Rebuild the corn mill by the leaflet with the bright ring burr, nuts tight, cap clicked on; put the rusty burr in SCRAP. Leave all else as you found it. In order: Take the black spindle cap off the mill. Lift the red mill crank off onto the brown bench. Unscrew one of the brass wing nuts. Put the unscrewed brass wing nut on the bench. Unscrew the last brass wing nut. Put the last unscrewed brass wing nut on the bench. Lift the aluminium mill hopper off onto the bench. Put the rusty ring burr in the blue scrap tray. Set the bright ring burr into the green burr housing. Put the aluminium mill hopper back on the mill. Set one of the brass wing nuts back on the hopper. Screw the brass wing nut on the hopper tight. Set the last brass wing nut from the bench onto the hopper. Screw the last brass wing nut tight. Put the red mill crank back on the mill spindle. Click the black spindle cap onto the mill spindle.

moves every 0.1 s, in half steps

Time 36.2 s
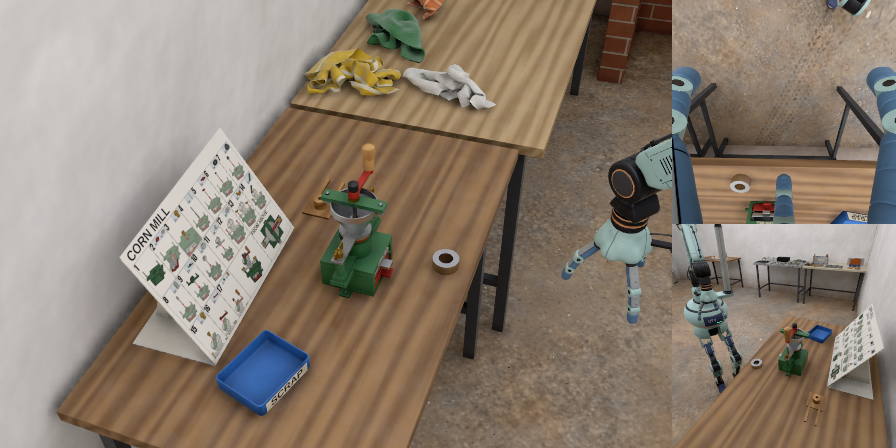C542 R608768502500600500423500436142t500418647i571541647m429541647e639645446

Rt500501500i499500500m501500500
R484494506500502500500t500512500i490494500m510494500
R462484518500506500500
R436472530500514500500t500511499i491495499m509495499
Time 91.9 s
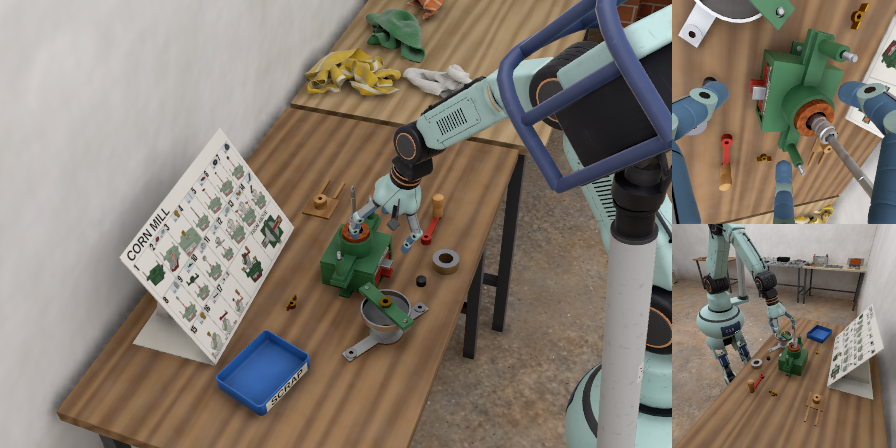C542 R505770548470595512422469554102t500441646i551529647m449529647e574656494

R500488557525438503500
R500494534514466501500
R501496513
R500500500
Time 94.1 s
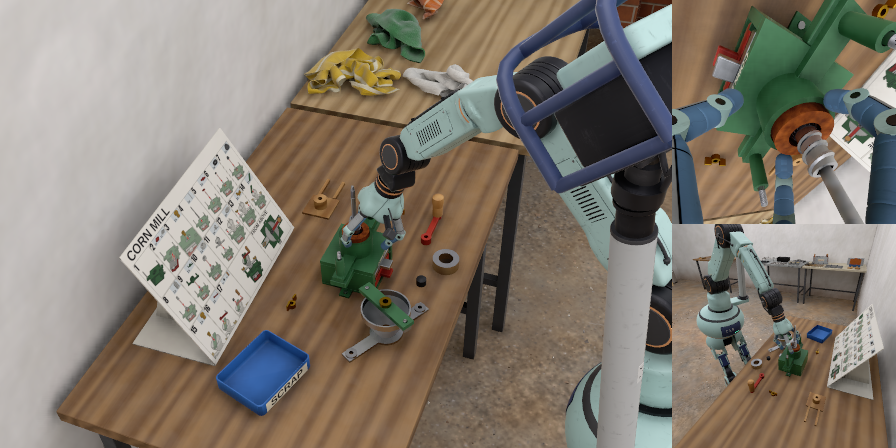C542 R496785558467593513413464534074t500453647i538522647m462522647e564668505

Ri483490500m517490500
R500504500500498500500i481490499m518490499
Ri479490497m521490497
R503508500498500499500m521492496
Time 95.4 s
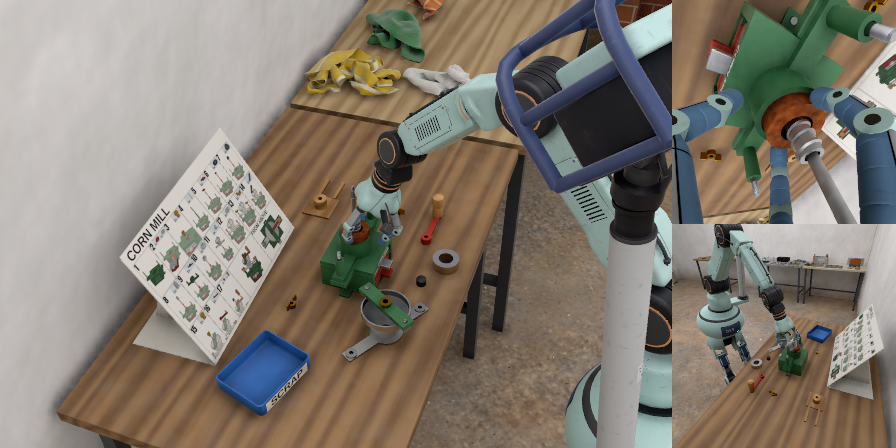C542 R494781559467593513413464534064t500453647i535514650m466513650e565667504

R500448500
R500440500
R500436500
R501428498
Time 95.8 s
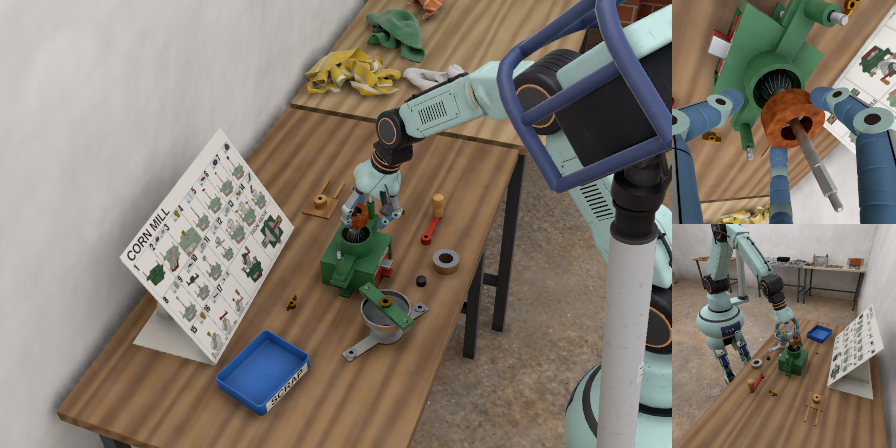C542 R494768559467593513413464533064t500453647i535513650m466513650e568663501

R501414498
R501402498
R501400498
R498414496500502500500
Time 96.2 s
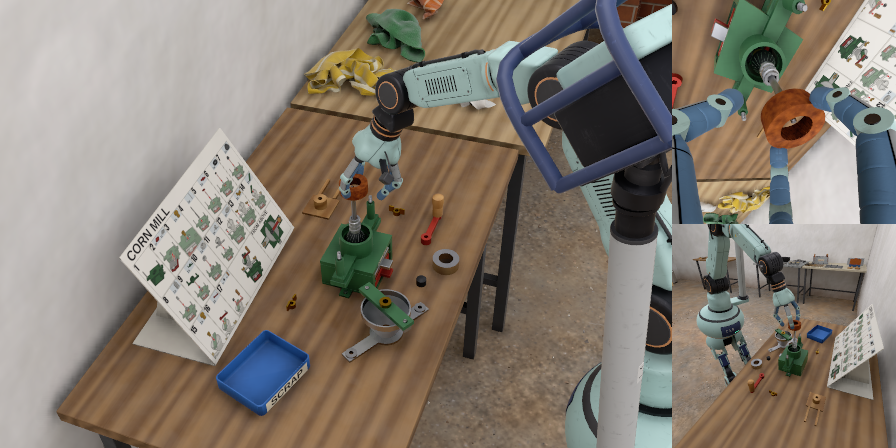C542 R494748558466593513413464533064t500453647i535513650m466513650e574657495

R492442487
R478480462498504499500
R463514438498508496500
R452540417498514496500
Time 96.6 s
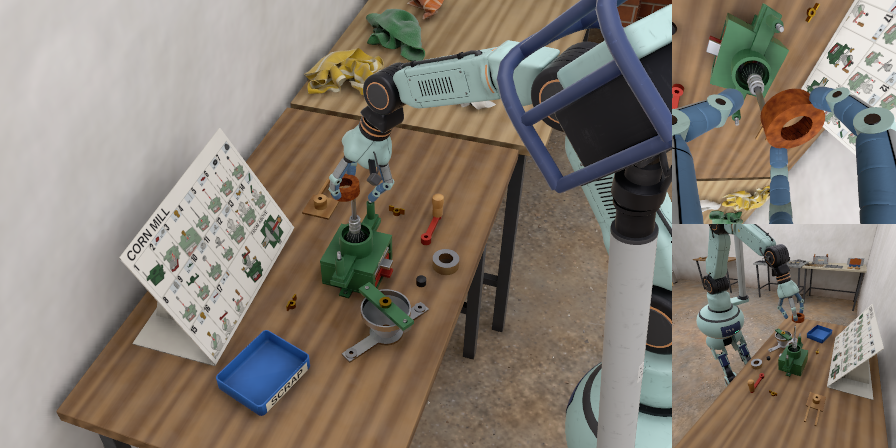C542 R489746549469594514414466538064t500453647i535513650m466513650e574655491

R446556405495518496500
R445564402495520496500
R445566402495522496500
R446568405495522494500
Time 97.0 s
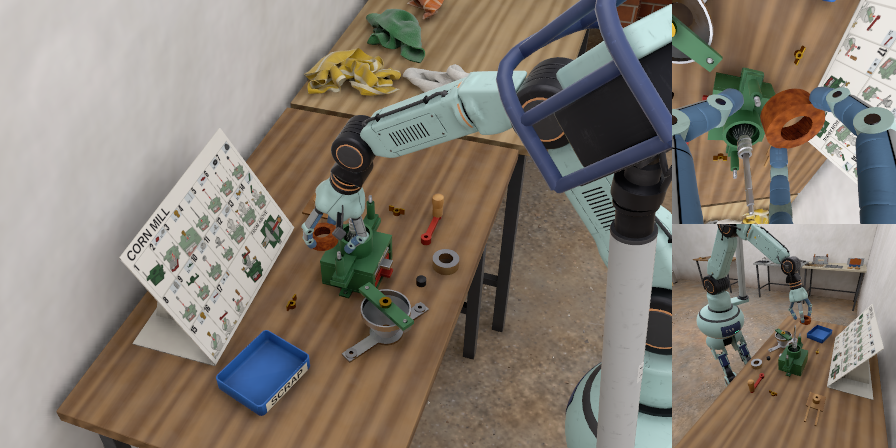C542 R477760527475596515420471552064t500453647i535513650m466513650e565658487

R446570405495524494500
R447568406495524496500
R447570404495524496500
R446570405498524496500
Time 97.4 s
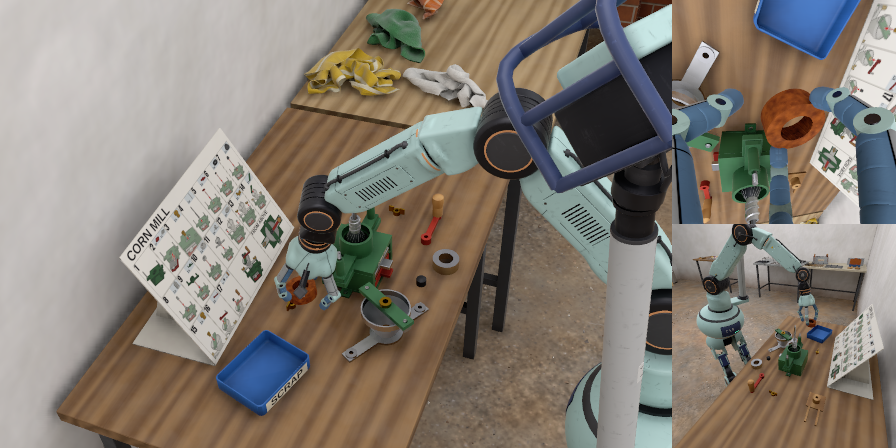C542 R466776507482597516429476566064t500453647i535513650m466513650e551666482

R448570409498522496500
R449568410497518498500
R453564418498514499500
R463550436498510499500
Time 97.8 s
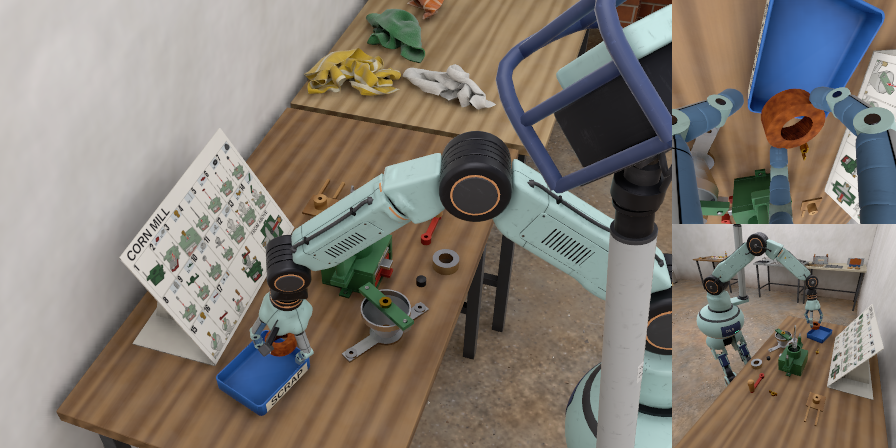C542 R455790488487598517438479575064t500453647i535513650m466513650e538679474

R476534455498506499500
R488514479
R496502495
hold
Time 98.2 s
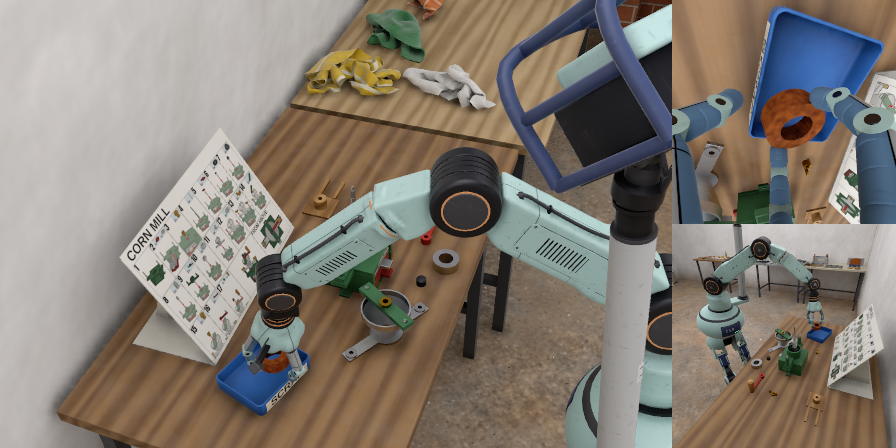C542 R453794484488598516439479576064t500453647i535513650m466513650e534684471

hold
R498520496502502501500
R496540492
R495544494
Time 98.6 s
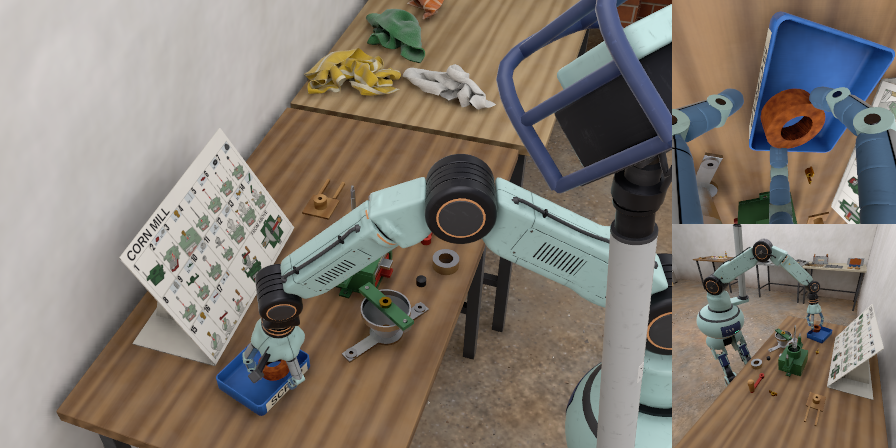C542 R452799483487598517440479577064t500453647i535513650m466513650e532686470

R497536498
R498532499499500502500
R500528500
R500516500
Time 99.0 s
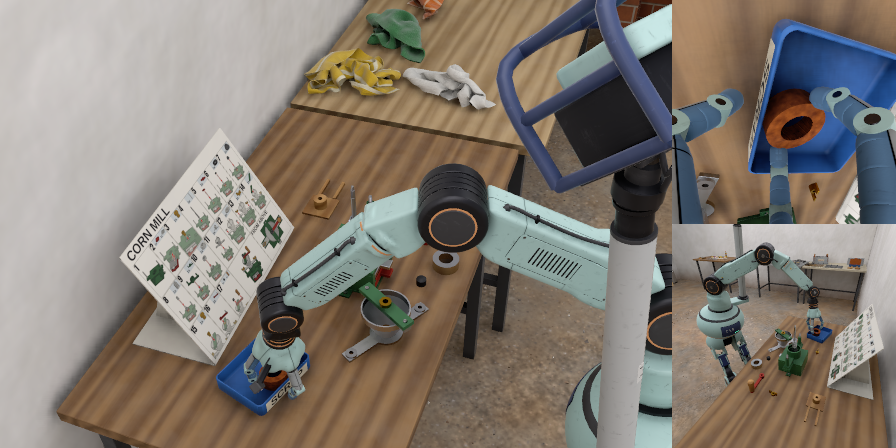C542 R452806483487598516440479577064t500453647i535513650m466513650e530691471

hold
hold
Rt500511500i506504500m494504500
Ri519511499m478513499
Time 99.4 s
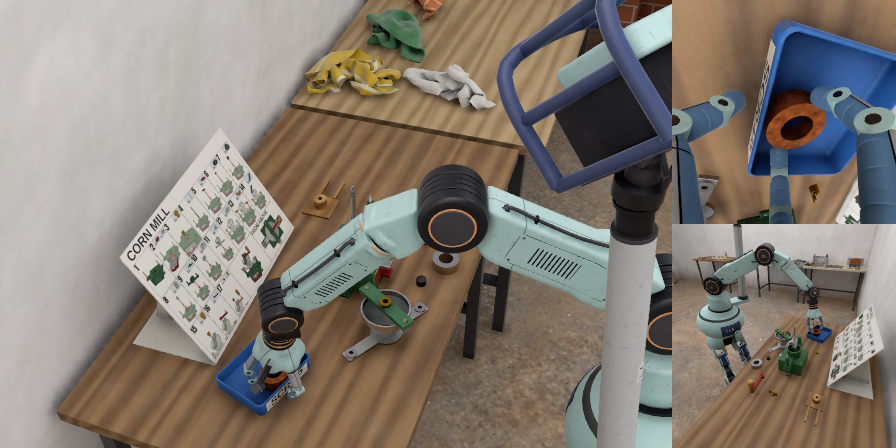C542 R452806483487598517440479577064t500458647i537515650m464514650e529691471

Ri523514499m477514499
R500502500i518511498m481512498
R500502500i500504498m500503498
Ri491499498m509499498
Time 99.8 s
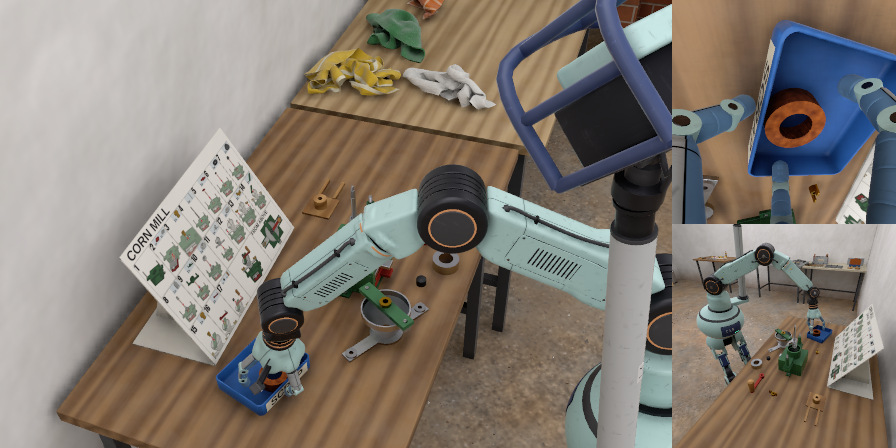C542 R452806483487598517440479577087t500464647i553526649m447526649e529691471

Ri490498498m510498498
Ri494499499m507499499
Ri497500499m503500499
hold
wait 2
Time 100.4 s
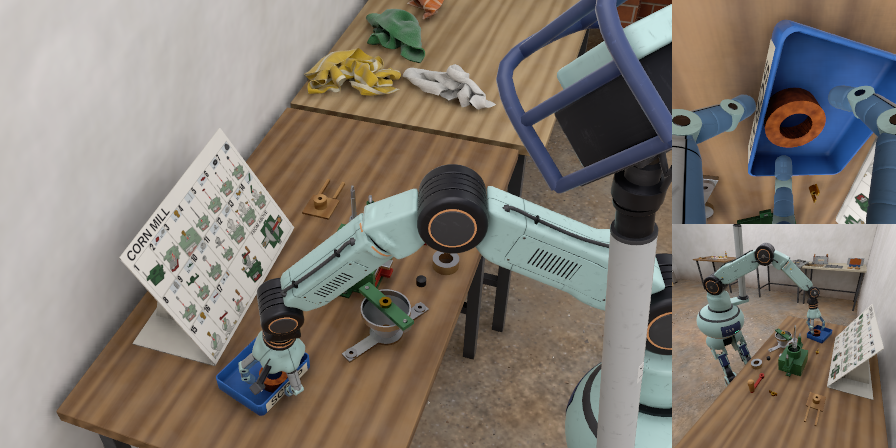C542 R452806483487598517440479577076t500464647i544525647m456525647e529691471

R500474500
R502448501
R511430508500490497500
R525428521499476494500
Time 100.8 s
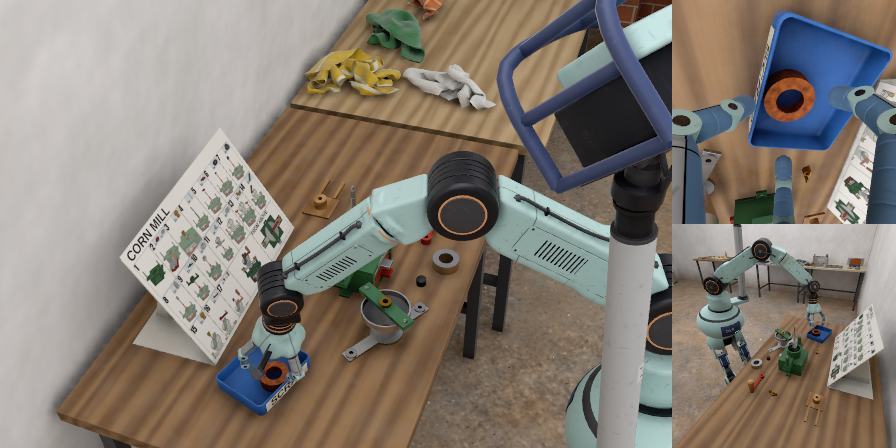C542 R453795484487598516435480574076t500464647i544525647m456525647e533685471

R548438543498456493500
R571450565497440490500
R585464580496424489500
R588478582496414489500
